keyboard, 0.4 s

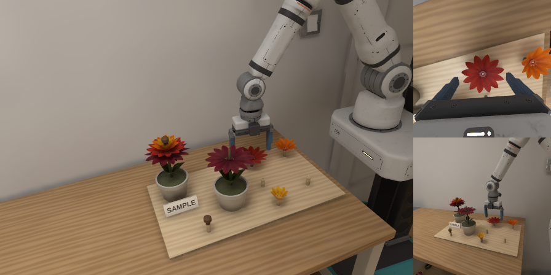R 101 570 825, 0 100 0, 98 0 18, 110. Camera 1449, -4 53 85, 100 8 0

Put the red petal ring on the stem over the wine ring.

> d2 f13 w1
